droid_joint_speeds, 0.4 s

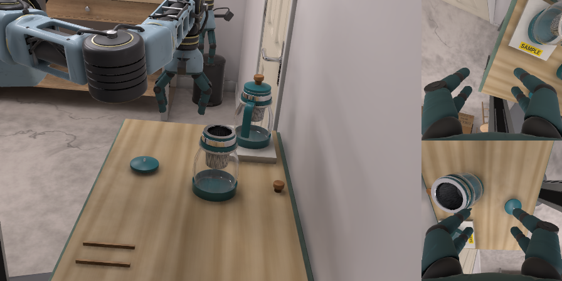R joints 88 56 -80 119 92 -97 -102, 416 -193 1058, 1 -1 -100, -97 25 -1, 69, tips 19 -43 131, 19 42 131, -19 43 131, -19 -43 131. L joints 109 28 -107 82 -72 85 -35, 530 120 1073, 0 0 -100, 6 -100 0, 72, tips 19 44 131, 19 -44 131, -19 -44 131, -19 44 131. Torso joints 751. Base. Camera 198 -1146 1474, 26 85 -46, 96 -25 7

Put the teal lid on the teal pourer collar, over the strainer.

[-0.37, -0.15, -0.37, 0.30, -0.58, 0.36, 0.47, 0.37, 0.000, 0.000, 0.000, 0.000, 0.000, 0.000, 0.000, 0.000, 0.000, 0.000, 0.000, 0.000, -0.01, 0.00, 0.00, 0.01, -0.01, -0.01, 0.00, 0.36, 0.000, 0.000, 0.000, 0.000, 0.000, 0.000, 0.000, 0.000, 0.000, 0.000, 0.000, 0.000, 0.005, 0.000, 0.000, 0.000]
